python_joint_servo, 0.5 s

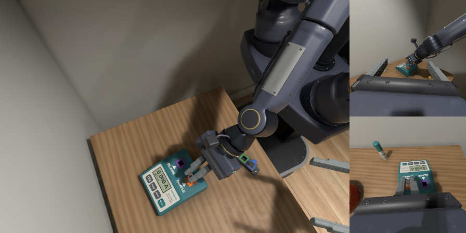R joints -68 70 -34 83 139 -20 84, 542 177 909, 70 6 -71, 9 -100 0, 11. L joints 60 12 -5 125 71 86 21, 354 335 1052, 76 -64 -7, -65 -76 -9, 110. Torso joints 507. Camera 641 312 1539, -18 -43 -88, -91 40 -1
right.servo_j([-1.192, 1.226, -0.592, 1.453, 2.430, -0.347, 1.461])
right.gripper.move(0.011)
left.servo_j([1.051, 0.202, -0.079, 2.182, 1.236, 1.508, 0.370])
left.gripper.move(0.110)
torso.move(0.507)

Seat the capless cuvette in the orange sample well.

right.servo_j([-1.193, 1.235, -0.595, 1.451, 2.430, -0.342, 1.469])
right.gripper.move(0.000)
